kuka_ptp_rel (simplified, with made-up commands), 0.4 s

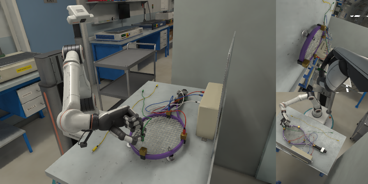R joints 51 11 107 47 99 133, 605 -243 135, 95 0 -31, 0 100 0, 0, tips 25 52 154, 26 78 157, 9 64 89, -14 61 79, -31 60 72. Torso joints 288. Base. Camera 870 -755 619, -43 79 -44, 89 46 -5

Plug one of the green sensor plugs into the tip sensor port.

PTP_REL {A1 0.07, A2 0.16, A3 0.20, A4 0.01, A5 -0.03, A6 -0.34}
